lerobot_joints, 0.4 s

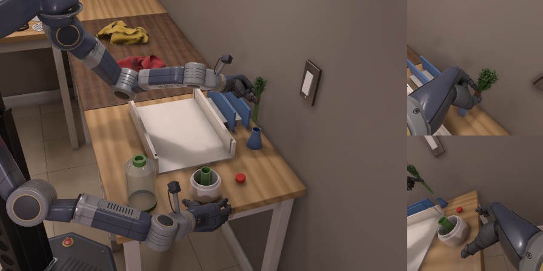R joints 2 49 -41 29 104 -52 -23, 603 82 65, -35 79 -50, 92 40 0, 96, tips 15 -12 123, 21 106 124, 4 106 125, -13 107 122, -28 104 102. L joints 52 39 -52 87 -17 -70 120, 622 455 213, 82 7 -57, 9 -100 0, 5, tips 15 -32 124, 16 -60 126, 7 -44 65, -10 -41 58, -21 -41 53. Torso joints 659. Base. Camera 887 -700 939, -29 74 -61, 92 39 4
{"right_j1.pos": 2.2, "right_j2.pos": 48.8, "right_j3.pos": -40.7, "right_j4.pos": 29.2, "right_j5.pos": 104.0, "right_j6.pos": -51.8, "right_j7.pos": -23.1, "right_grip.pos": 100, "right_thumb_x.pos": 15.0, "right_thumb_y.pos": -12.1, "right_thumb_z.pos": 123.1, "right_index_x.pos": 21.1, "right_index_y.pos": 105.7, "right_index_z.pos": 124.2, "right_middle_x.pos": 4.0, "right_middle_y.pos": 106.3, "right_middle_z.pos": 125.3, "right_ring_x.pos": -12.5, "right_ring_y.pos": 106.7, "right_ring_z.pos": 121.6, "right_little_x.pos": -28.1, "right_little_y.pos": 104.4, "right_little_z.pos": 102.2, "left_j1.pos": 51.7, "left_j2.pos": 39.1, "left_j3.pos": -51.8, "left_j4.pos": 87.3, "left_j5.pos": -17.2, "left_j6.pos": -70.1, "left_j7.pos": 119.7, "left_grip.pos": 5, "left_thumb_x.pos": 14.8, "left_thumb_y.pos": -32.2, "left_thumb_z.pos": 124.5, "left_index_x.pos": 15.6, "left_index_y.pos": -59.5, "left_index_z.pos": 125.9, "left_middle_x.pos": 6.8, "left_middle_y.pos": -44.2, "left_middle_z.pos": 65.2, "left_ring_x.pos": -9.5, "left_ring_y.pos": -41.0, "left_ring_z.pos": 58.3, "left_little_x.pos": -21.2, "left_little_y.pos": -40.8, "left_little_z.pos": 52.5, "t1.pos": 659.3, "forward.pos": 0.0, "left.pos": 0.0, "turn_left.pos": 0.0}

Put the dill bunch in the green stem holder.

{"right_j1.pos": 2.1, "right_j2.pos": 48.9, "right_j3.pos": -40.6, "right_j4.pos": 29.2, "right_j5.pos": 104.0, "right_j6.pos": -51.8, "right_j7.pos": -23.1, "right_grip.pos": 100, "right_thumb_x.pos": 14.9, "right_thumb_y.pos": -12.0, "right_thumb_z.pos": 123.1, "right_index_x.pos": 21.1, "right_index_y.pos": 105.6, "right_index_z.pos": 124.3, "right_middle_x.pos": 3.9, "right_middle_y.pos": 106.3, "right_middle_z.pos": 125.3, "right_ring_x.pos": -12.6, "right_ring_y.pos": 106.7, "right_ring_z.pos": 121.6, "right_little_x.pos": -28.2, "right_little_y.pos": 104.3, "right_little_z.pos": 102.2, "left_j1.pos": 61.8, "left_j2.pos": 34.5, "left_j3.pos": -57.7, "left_j4.pos": 96.8, "left_j5.pos": -3.9, "left_j6.pos": -60.5, "left_j7.pos": 103.5, "left_grip.pos": 0, "left_thumb_x.pos": 15.8, "left_thumb_y.pos": -40.6, "left_thumb_z.pos": 122.4, "left_index_x.pos": 16.8, "left_index_y.pos": -51.4, "left_index_z.pos": 123.6, "left_middle_x.pos": 6.7, "left_middle_y.pos": -44.1, "left_middle_z.pos": 64.7, "left_ring_x.pos": -9.6, "left_ring_y.pos": -41.1, "left_ring_z.pos": 58.1, "left_little_x.pos": -20.9, "left_little_y.pos": -41.0, "left_little_z.pos": 52.3, "t1.pos": 659.2, "forward.pos": 0.0, "left.pos": 0.1, "turn_left.pos": 0.0}
